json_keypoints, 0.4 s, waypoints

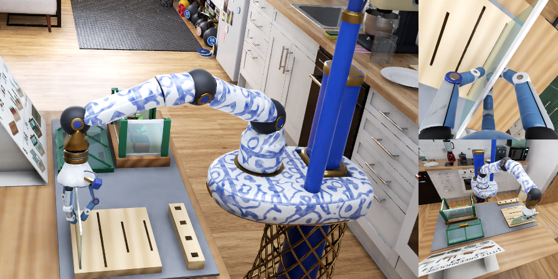R 640 248 977, -1 21 -98, 100 1 -1, 16, tips 0 -16 147, 14 8 147, -14 8 147. Base. Camera 709 1489 1873, -27 -85 -46, -96 24 12
{"arm": {"points": [640.9, 222.8, 1093.9, 622.2, 247.8, 976.7, 657.8, 248.2, 976.5], "thumb": [0.0, -15.7, 146.6], "index": [13.5, 7.7, 147.0], "middle": [-13.9, 8.2, 147.0]}, "base": [0.0, 0.0, 0.000]}

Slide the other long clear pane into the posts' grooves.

{"arm": {"points": [640.9, 223.5, 1094.6, 629.5, 248.5, 977.4, 650.6, 248.7, 977.3], "thumb": [0.0, -10.7, 146.1], "index": [7.3, 4.0, 147.0], "middle": [-6.5, 3.8, 146.6]}, "base": [0.0, 0.4, 0.000]}
